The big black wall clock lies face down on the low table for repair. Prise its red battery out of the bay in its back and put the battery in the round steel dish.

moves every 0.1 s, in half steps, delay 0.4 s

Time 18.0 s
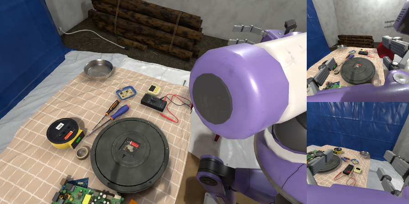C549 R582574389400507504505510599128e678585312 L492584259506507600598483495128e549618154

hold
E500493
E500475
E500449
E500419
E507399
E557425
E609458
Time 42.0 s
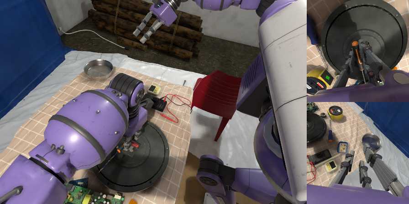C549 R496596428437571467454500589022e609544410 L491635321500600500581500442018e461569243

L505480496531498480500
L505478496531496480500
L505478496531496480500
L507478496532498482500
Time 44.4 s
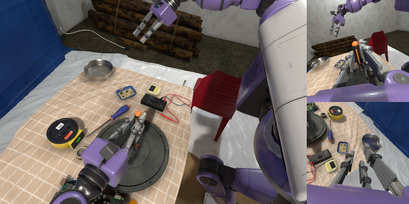C549 R495596428437571467454500589022e609544410 L497602315544505590590500456018e490606178

hold
hold
hold
hold
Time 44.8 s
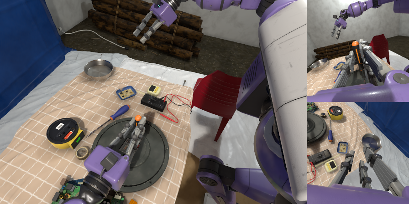C549 R495596428437571467454500589022e609544410 L497606315543500590590500457018e494611178

R499502498
R498506494
R497508490500498500500
R496512489497498499500e497512503
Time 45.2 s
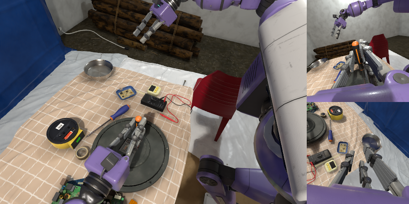C549 R495596428437571467454500589022e609544410 L498606315543500590590500457018e494611178

R493516485497498499500e499514503
R491520480497498499500e495512504
R492522475499496498500e495512504
R491524471499496498500e495514504
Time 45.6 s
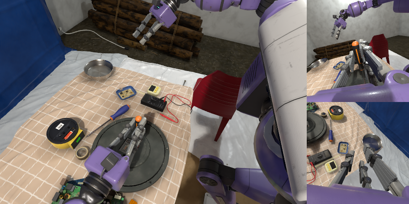C549 R495598426438571466453501588022e609545410 L498606315543500590590500457018e494611178

R490526468497496497500e493516504
R488528462497494497500e491520505
R487530460497494499500e489520506
R486530456497494497500e487514504
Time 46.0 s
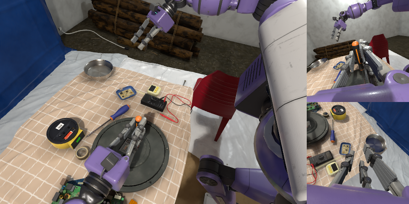C549 R493602421440571464451502587022e608547411 L498606315543500590590500457018e494611178

R487530452499494496500e483514505
R485530446499492496500e483516505
R485528444497492499500e481518506
R486530443499490498500e483518505
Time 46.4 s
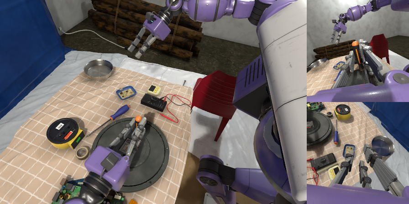C549 R491608413442571460448505585022e606551412 L498606315543500590590500457018e494611178

R487528439499490498500e478514505
R487526437499490498500e478512505
R488524437499490498500e478514505
R491520438502490499500e480512504
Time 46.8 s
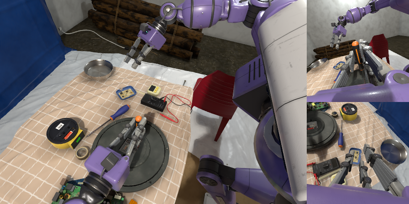C549 R487615401447572456443507582022e602554413 L498606315543500590590500457018e494611178

R493520437501490497500e480508504
R495518437501488497500e476504503
R495516439502488499500e478500503
R498514440502490499500e478504503
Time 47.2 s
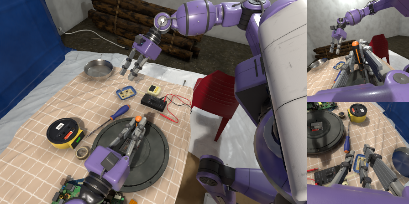C549 R484621386452574452436508577022e596557414 L498606315543500590590500457018e494611178

R501512443504490501500e482500502
R503510444504490501500e482500502
R507508448502490499500e479498500
R506506452503492501500e485492500
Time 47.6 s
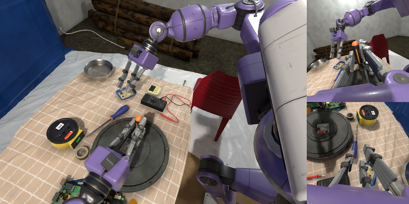C549 R483625372457575450430508571022e591558414 L498606315543500590590500457018e494611178

R508506453503492501500e485494500
R509502455503492501500e483492499
R511502461503492501500e489488499
R514502464503494501500e489488497
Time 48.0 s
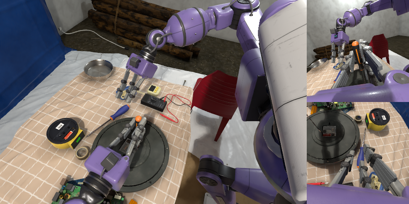C549 R484627360460576449425505566022e587556414 L498606315543500590590500457018e494611178

R515500466502494499500e494486500
R513496469503494501500e489488497
R514498471503494501500e496488499
R516498472e497490499
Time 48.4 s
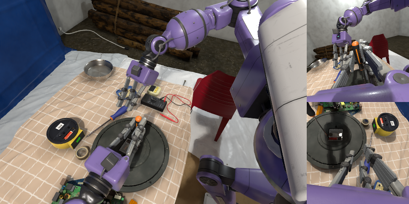C549 R487628352462577449422504562022e585555414 L498606315543500590590500457018e494611178

R515496474501496502500e502490499
R514496479e497490497
R514498479500498500500e497490499
R512496479501498502500
